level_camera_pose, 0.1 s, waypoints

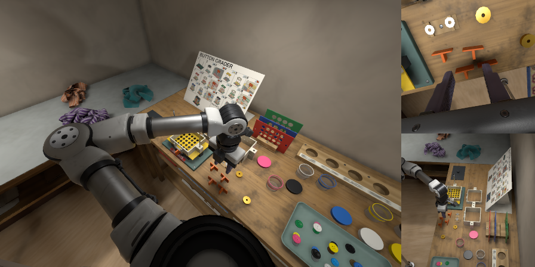R 80 489 295, 0 100 0, 70 0 -71, 42. Base. Head 10 47. Camera 594, 0 73 68, 100 0 0
R520622324500600500570500429042 B500500500 E500500

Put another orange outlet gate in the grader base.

R515626330500600500573500431042 E501500
